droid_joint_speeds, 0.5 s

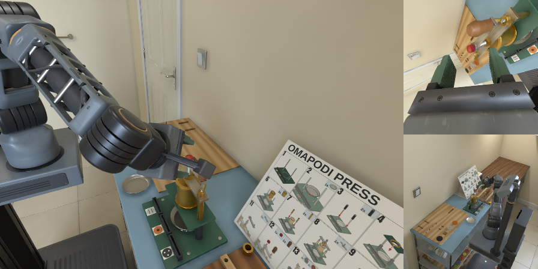R joints 66 36 79 53 79 -36, 403 -417 286, 68 38 -62, -42 -49 -76, 60. Torso joints 539. Base. Camera 251 -761 557, 44 75 -49, 88 -48 5

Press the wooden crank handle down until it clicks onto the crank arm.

[0.13, 0.14, 0.50, 1.20, -0.01, -0.43, 0.36, 0.000, 0.000, 0.000, 0.000]
